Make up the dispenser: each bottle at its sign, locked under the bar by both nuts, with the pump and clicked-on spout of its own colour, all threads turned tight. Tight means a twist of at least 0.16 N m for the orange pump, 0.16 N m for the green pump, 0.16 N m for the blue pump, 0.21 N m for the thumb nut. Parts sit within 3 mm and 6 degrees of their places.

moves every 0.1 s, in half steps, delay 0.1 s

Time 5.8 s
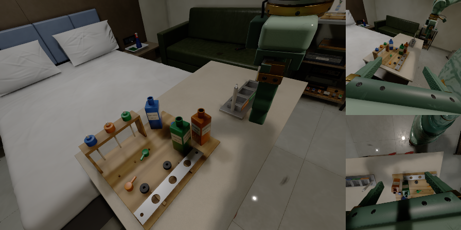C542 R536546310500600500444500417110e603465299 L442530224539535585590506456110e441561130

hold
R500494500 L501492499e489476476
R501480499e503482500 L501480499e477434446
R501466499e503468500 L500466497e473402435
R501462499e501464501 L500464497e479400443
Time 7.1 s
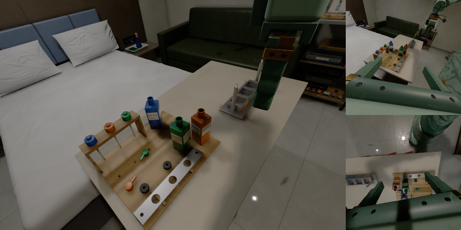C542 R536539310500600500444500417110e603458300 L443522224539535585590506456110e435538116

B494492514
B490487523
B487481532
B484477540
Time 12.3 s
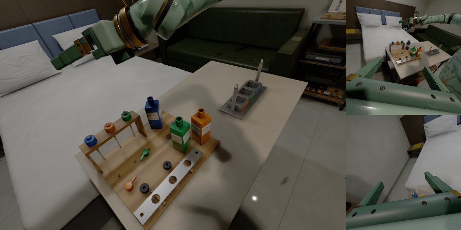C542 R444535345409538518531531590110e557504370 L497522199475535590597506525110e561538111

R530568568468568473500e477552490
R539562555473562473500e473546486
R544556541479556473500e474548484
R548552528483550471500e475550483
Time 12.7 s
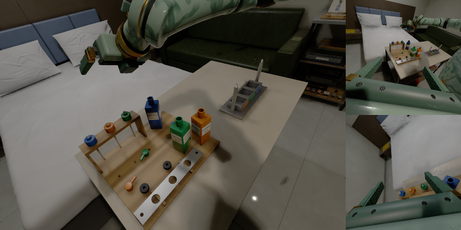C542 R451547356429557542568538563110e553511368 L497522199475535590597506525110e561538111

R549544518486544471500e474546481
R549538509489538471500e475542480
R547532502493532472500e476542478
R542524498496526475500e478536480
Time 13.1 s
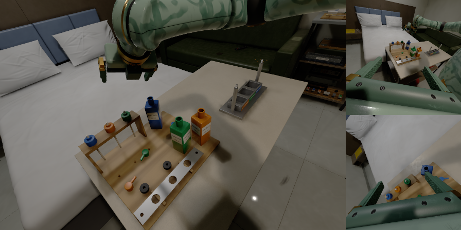C542 R462557359460575553591525533110e547522364 L497522199475535590597506525110e561538111

R537520496498520476500e479532481
R529514495498514479500e479526481
R522510493499510480500e482526481
R518506495499508483500e484522482
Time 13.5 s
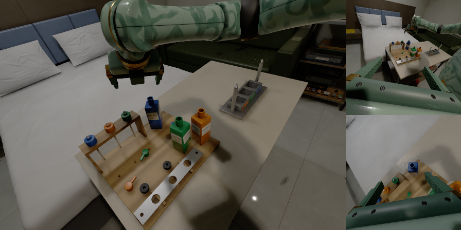C542 R468560358476580555596513523110e544527361 L497522199475535590597506525110e561538111

R515504495501506487500e485520484
R511502494502504489500e488516486
R508500494501502490500e490512488
R506500497501500493500e494510492
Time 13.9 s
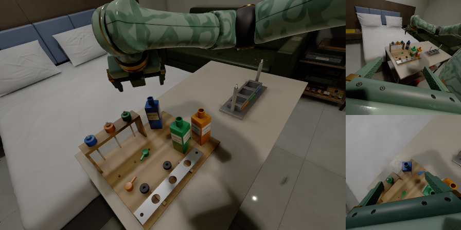C542 R470561356487582556598502520110e541531357 L497522199475535590597506525110e561538111

Re495510493
R501500499500500497500
hold
hold
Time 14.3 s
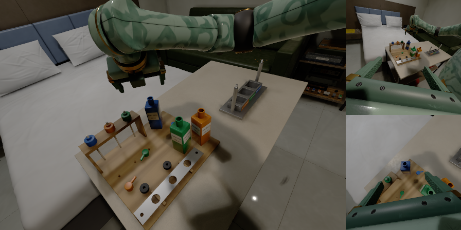C542 R471561356489582556598500520110e540532356 L497522199475535590597506525110e561538111

hold
R501498501500500500464
Re500490506
hold
hold
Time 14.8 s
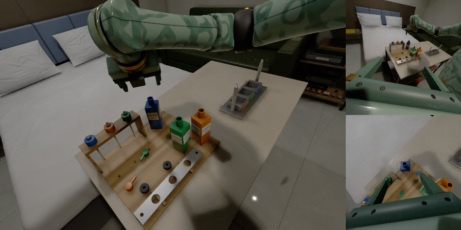C542 R471561356489582556598500520074e540532357 L497522199475535590597506525110e561538111

hold
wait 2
R501500499500502500500
R508506494494508503500
R519516488486520506500
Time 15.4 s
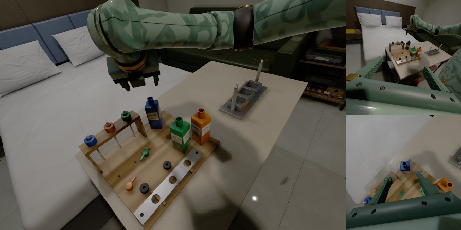C542 R471561356489582556598500519074e540531357 L497522199475535590597506525110e561538111

R532526480479534508500
R546534471473548508500
R557536465471560508500e519480518
R562532462472566504500e520484516
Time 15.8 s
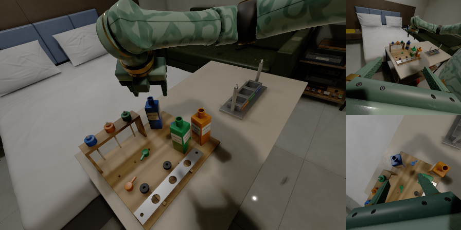C542 R478567351498590544599507490074e542529360 L497522199475535590597506525110e561538111

R562526462473566500500e518484513
R557520465479560497500e515482514
R546512474486550495500e512484511
R530506485491532495500e506490505
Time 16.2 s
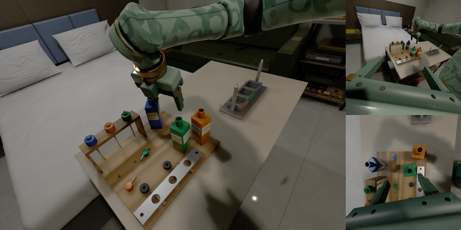C542 R491572343514596525583502444074e547524363 L497522199475535590597506525110e561538111

R514500494496514496500
R506500497499504499500
hold
R500500500
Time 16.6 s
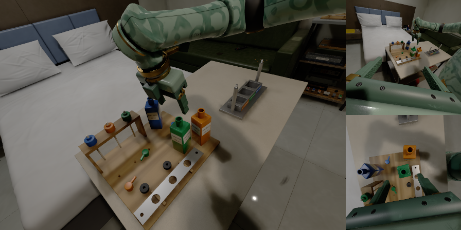C542 R493573342517596522579500438074e547523364 L497522199475535590597506525110e561538111

hold
R500518500
R501540501
R503564503500498500500
R503578506e518558481
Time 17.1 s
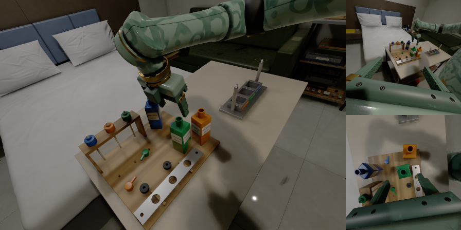C542 R493577342517596522579500439074e548526363 L497522199475535590597506525110e561538111

R508586512500498500500
R512584516
R512572516500498503500
R512560514
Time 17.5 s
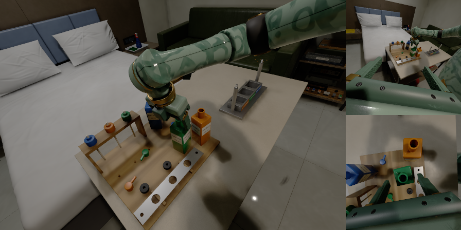C542 R494594344518596522580499440074e552537359 L497522199475535590597506525110e561538111

R509548511e516530485
R506538508
R503522506
hold
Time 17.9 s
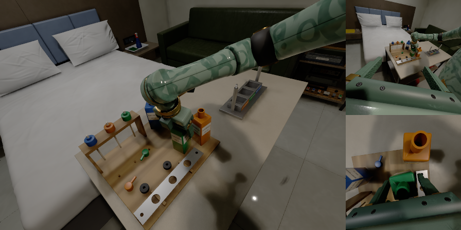C542 R496605347517596522580500440074e556544356 L497522199475535590597506525110e561538111

R501500499
R501500499500500500473
hold
hold
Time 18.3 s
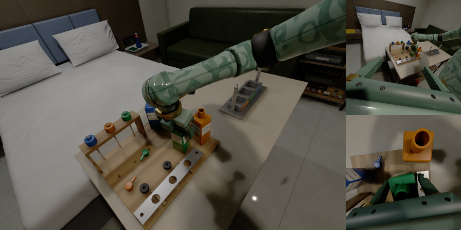C542 R497606347517596522580500440053e556544356 L497522199475535590597506525110e561538111

hold
hold
R500498500500500500494
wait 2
R494480492
R486460479
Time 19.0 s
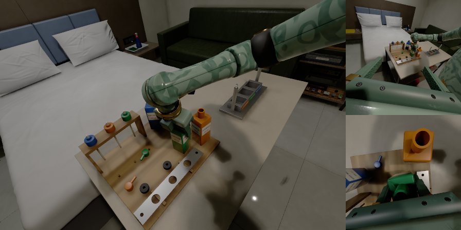C542 R496605346517596522580500440052e556544356 L497522199475535590597506525110e561538111

R478440471
R478430474
R485424505
R496428543500502500500e498450528
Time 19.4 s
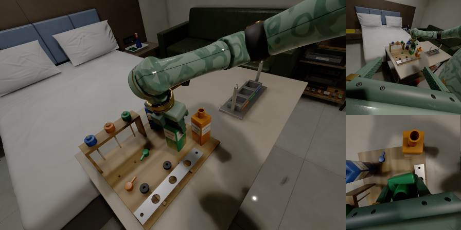C542 R492591343516596523580500440052e550537358 L497522199475535590597506525110e561538111

R510450577e524454533
R524476598500502500500e541460532
R531490608501504499500e549462529
R536494606e548466525
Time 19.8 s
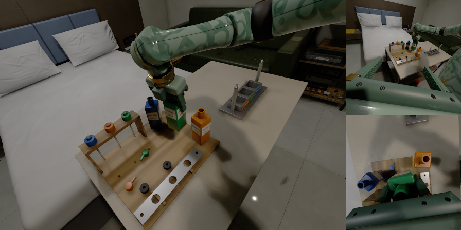C542 R496584362517596522579500438052e557528365 L497522199475535590597506525110e561538111

R541494603501504499500e550476519
R545496601e550492511
R551494601e550510502
R556496598503504500500
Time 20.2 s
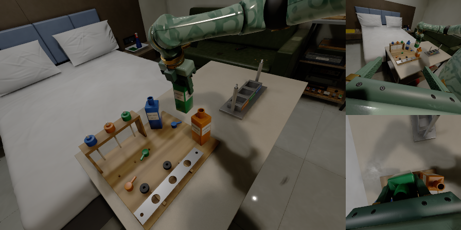C542 R503583380518596521578500437052e565525367 L497522199475535590597506525110e561538111

R563496594
R569496591503504500500
R577496585501504499500
R583498579501504499500
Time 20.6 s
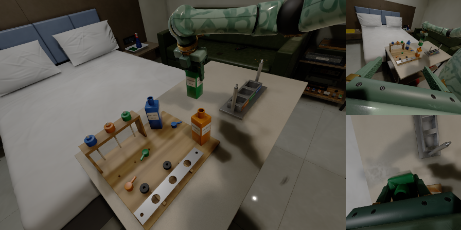C542 R517582400518596521576500435052e575530366 L497522199475535590597506525110e561538111

R586498571501504499500
R592498566
R597498554501504499500
R599498543
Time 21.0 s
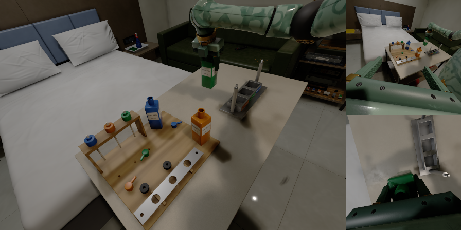C542 R538582415518596520574500433052e587535363 L497522199475535590597506525110e561538111

R594500524
R585504505500502500500
R574506484
R567508469e555524464
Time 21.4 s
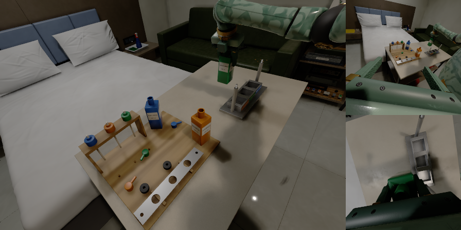C542 R554582418518596520574500432052e596537359 L497522199475535590597506525110e561538111

R559508456
R555510452
R549508455
R539506463
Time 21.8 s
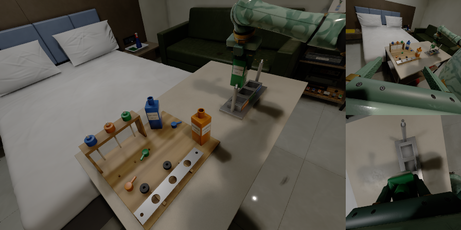C542 R566584409518596521574500432052e608541351 L497522199475535590597506525110e561538111

R522504479
R507502493
hold
hold
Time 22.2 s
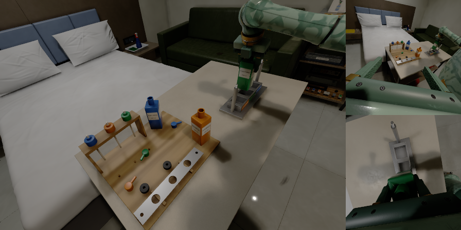C542 R570584406518596520573500432052e614542347 L497522199475535590597506525110e561538111

R512512511
R522526520
R528536526
R529538527501500499500
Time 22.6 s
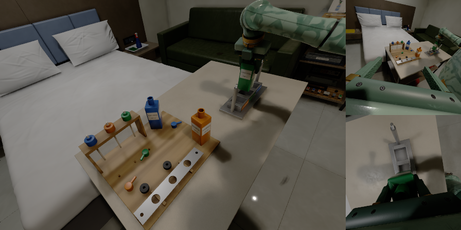C542 R573588408518596520573500432052e613543346 L497522199475535590597506525110e561538111

R522534520
R513528512
R506516505
R501504501
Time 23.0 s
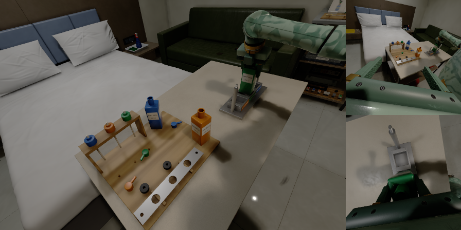C542 R577595412519596520573499432052e612546345 L497522199475535590597506525110e561538111

hold
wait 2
R500502500
R500506500
R499508499
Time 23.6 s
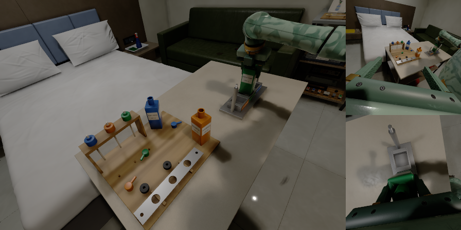C542 R577596412519596520573500432052e612546344 L497522199475535590597506525110e561538111

R500508500
R500510500
R501510499
R501510499
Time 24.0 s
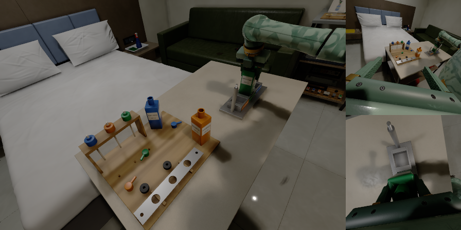C542 R577598412519596520573500432052e611547344 L497522199475535590597506525110e561538111

R500510500
R500512500
R500512500
R500510500
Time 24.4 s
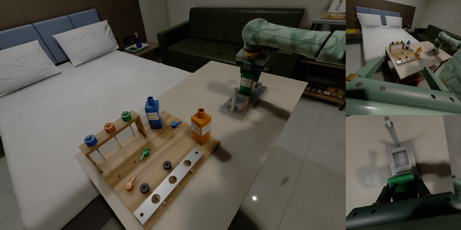C542 R577600412519596520573500432052e611548344 L497522199475535590597506525110e561538111

R500510500
R500510500
R500510500e495510493
R500510500
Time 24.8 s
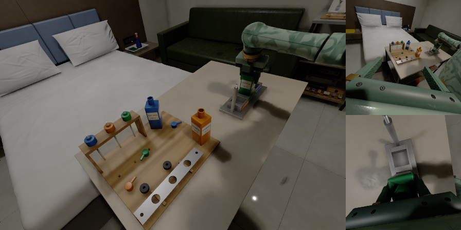C542 R577603412519596520574500432052e610549343 L497522199475535590597506525110e561538111

R500510500
hold
R500502500
hold
hold
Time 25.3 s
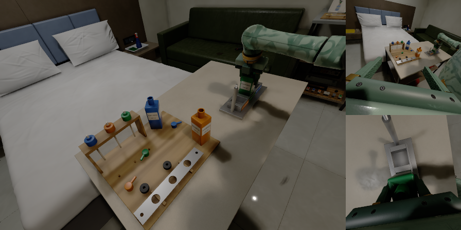C542 R577604412519596520573500432052e610550343 L497522199475535590597506525110e561538111

R500500500
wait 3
R500500500500500500510
R500500500500500500506
hold
hold
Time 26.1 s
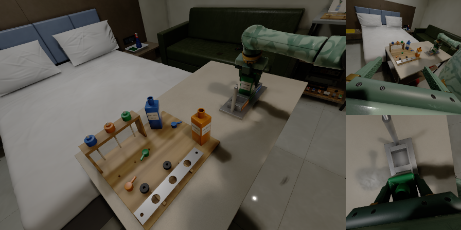C542 R577605412519596520573500432058e610550343 L497522199475535590597506525110e561538111

R499492499
R495474493
R491452489
R488436486
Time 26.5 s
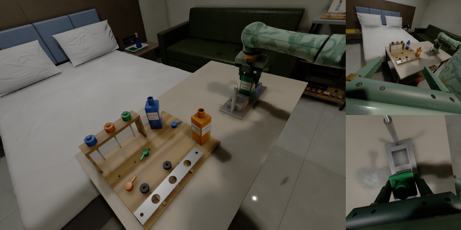C542 R576599411519596520573500432058e611548343 L497522199475535590597506525110e561538111

R485426484
R487422482
R482420481500498500500e511470518
R475418474500490500500
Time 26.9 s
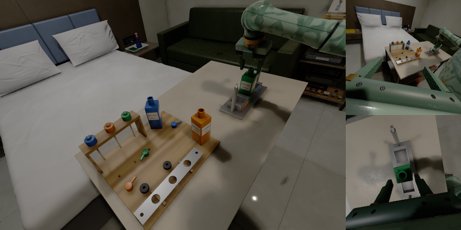C542 R573583407519596521574500433058e614543346 L497522199475535590597506525110e561538111

R466426469499482499516
R457448464499472499500
R449472461499464499500
R447494460497462500500
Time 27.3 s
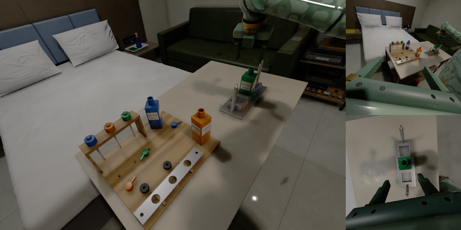C542 R565572401516596524583500445074e616537349 L497522199475535590597506525110e561538111

R447506460499462501500e487520496
R449512458499462501500e484526494
R450512457500462500500e484524494
R450512457500462500500
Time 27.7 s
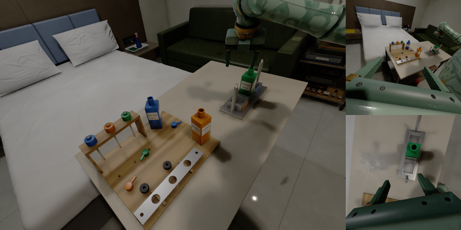C542 R553574392508596527596500473074e613540349 L497522199475535590597506525110e561538111

R451512455500462500500
R454514455500462500500
R454514452499462501500
R455514451499462501500e483522492
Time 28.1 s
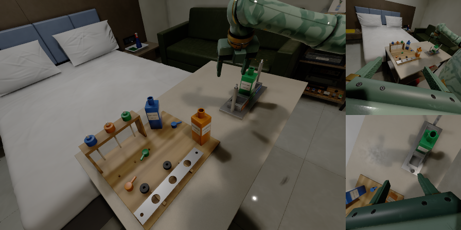C542 R543577382500596529600500501074e610544348 L497522199475535590597506525110e561538111

R455512451500464500500e483522492
R458512451500464500500e481520494
R458514451500462500500e481518494
R458514451499462501500e481518494
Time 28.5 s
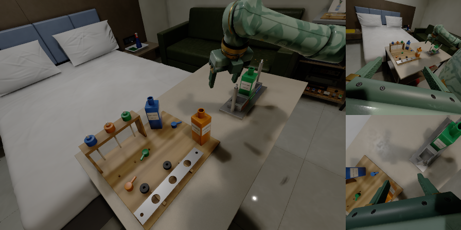C542 R535579373494596528597499524074e607547347 L497522199475535590597506525110e561538111

R458514448499462501500e480516495
R460514446500462500500e480516495
R460514446500462500500e479516497
R457514444499466501500e474514498
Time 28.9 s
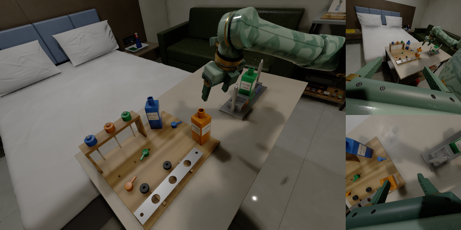C542 R526582362486596525586499550074e603551346 L497522199475535590597506525110e561538111

R458516442499472501500e472512501
R464512451500482500500e470510503
R474508463500490500500
R488504481
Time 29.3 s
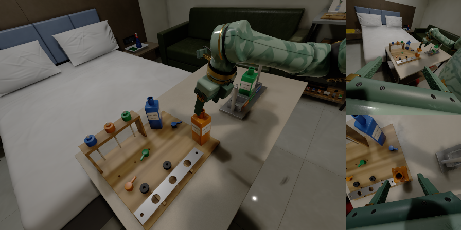C542 R517585351482596522576499565074e596553346 L497522199475535590597506525110e561538111

hold
hold
hold
R496518504499502499500
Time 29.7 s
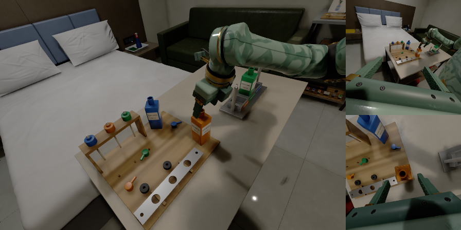C542 R517586350482596522576499565074e596554346 L497522199475535590597506525110e561538111

R492540509499504499500
R489556512500508500500
R488562513499508501500e496528469
R488558513e496524475
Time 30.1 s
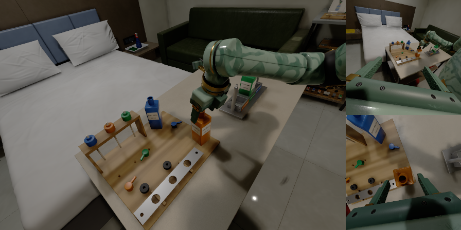C542 R515595352483596522578499562074e595556344 L497522199475535590597506525110e561538111

R492550512500502500500e498516482
R493540510
R495530509
R497518503
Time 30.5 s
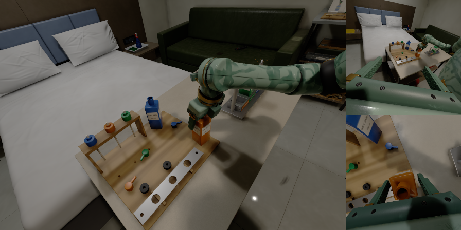C542 R513606355484596522579499561074e594560339 L497522199475535590597506525110e561538111

R500506500
hold
R500498500500500500473
hold
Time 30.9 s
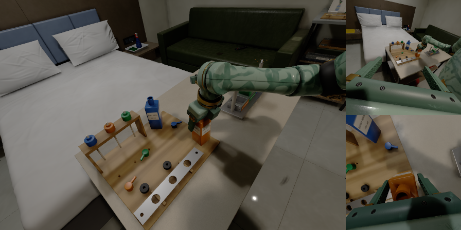C542 R513606355484596522579500561074e594560339 L497522199475535590597506525110e561538111

hold
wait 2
R501500501500500500494
hold
hold
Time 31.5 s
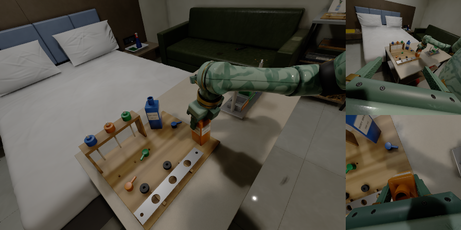C542 R513606355484596522579500561052e594560339 L497522199475535590597506525110e561538111

hold
R500478500
R503452500
R503428503500504500500e492486520
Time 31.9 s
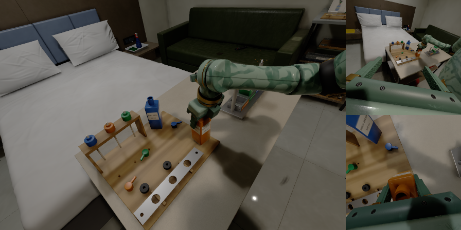C542 R513602355484596522579500561052e594559341 L497522199475535590597506525110e561538111

R505416507500510500500e486482527
R511420518500522500500
R517434532500532500500
R525454547500538500500
